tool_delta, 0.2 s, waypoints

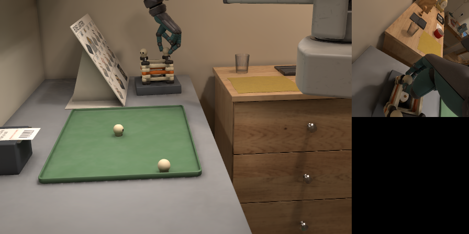R -40 291 1680, -25 97 3, 97 25 -8, 20, tips 16 29 122, 24 64 123, 6 63 123, -8 28 64, -17 31 57. Base. Camera 431, -1 31 95, 100 2 0

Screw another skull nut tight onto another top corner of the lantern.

R499499500498513560485t501514495i498490498m500492497r500500499l501500501 B500500500
